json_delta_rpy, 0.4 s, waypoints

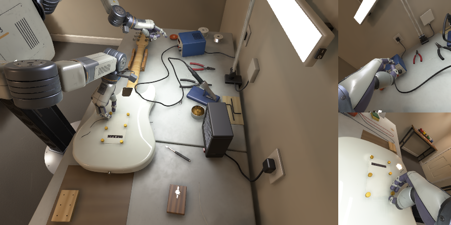R 405 -12 82, 0 1 -100, -27 -96 -1, 17, tips 15 30 124, 24 62 125, 6 63 126, -10 40 66, -21 40 59. L 429 464 138, 32 20 -93, -79 -48 -37, 0, tips 33 -78 94, 29 -110 121, 5 -40 64, -10 -37 59, -22 -37 54. Base. Camera 791 -405 716, -19 58 -79, 95 31 0

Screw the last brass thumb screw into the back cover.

{"right": {"position": {"x": -0.9, "y": -0.4, "z": 0.1}, "rotation": {"roll": -0.5, "pitch": -0.1, "yaw": 0.3}, "grip": 0.15, "thumb": {"thumb_x": 0.1, "thumb_y": 2.6, "thumb_z": 0.0}, "index": {"index_x": 0.0, "index_y": -2.0, "index_z": 0.0}, "middle": {"middle_x": 0.0, "middle_y": -3.1, "middle_z": 0.0}, "ring": {"ring_x": 0.0, "ring_y": 0.0, "ring_z": 0.1}, "little": {"little_x": -0.7, "little_y": 0.1, "little_z": -0.1}}, "left": {"position": {"x": 0.1, "y": 0.2, "z": 0.0}, "thumb": {"thumb_x": 0.3, "thumb_y": -0.2, "thumb_z": 0.3}, "index": {"index_x": -0.1, "index_y": -0.4, "index_z": -0.3}, "middle": {"middle_x": 0.0, "middle_y": 0.0, "middle_z": -0.1}, "ring": {"ring_x": -0.1, "ring_y": -0.1, "ring_z": -0.1}, "little": {"little_x": 0.2, "little_y": 0.1, "little_z": 0.3}}, "base": {"forward": 0.0, "left": -0.1, "turn_left": 0.0}}
